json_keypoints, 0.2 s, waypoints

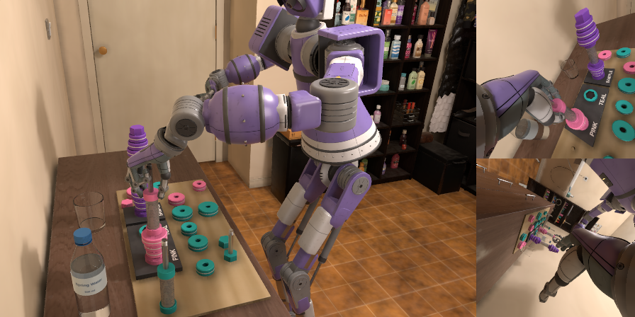R 328 -352 204, 94 30 -15, -30 95 0, 96, tips 15 -12 123, 21 106 124, 4 106 125, -13 107 122. L 577 304 212, -1 0 -100, -79 61 1, 28, tips 16 -25 124, 24 -67 126, 6 -69 125, -10 -42 56. Base. Camera 666 1133 677, -30 -85 -42, -95 32 3
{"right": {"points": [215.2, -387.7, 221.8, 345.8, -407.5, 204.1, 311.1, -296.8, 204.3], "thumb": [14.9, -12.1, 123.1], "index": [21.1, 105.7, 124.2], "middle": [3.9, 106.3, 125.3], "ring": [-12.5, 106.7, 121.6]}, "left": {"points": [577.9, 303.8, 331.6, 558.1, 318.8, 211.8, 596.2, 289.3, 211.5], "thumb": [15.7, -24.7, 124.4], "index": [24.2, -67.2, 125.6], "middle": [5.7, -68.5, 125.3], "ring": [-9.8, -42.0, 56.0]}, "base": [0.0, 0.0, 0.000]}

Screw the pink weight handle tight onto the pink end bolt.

{"right": {"points": [215.3, -387.9, 221.6, 345.9, -407.7, 204.0, 311.2, -297.0, 204.2], "thumb": [14.9, -12.0, 123.1], "ring": [-12.6, 106.7, 121.6]}, "left": {"points": [578.7, 303.9, 332.6, 569.6, 318.6, 212.7, 586.6, 290.1, 212.5], "thumb": [15.6, -39.9, 120.5], "index": [22.9, -58.3, 123.4], "middle": [5.8, -61.3, 123.1], "ring": [-9.8, -42.0, 55.8]}, "base": [0.1, 0.0, 0.000]}
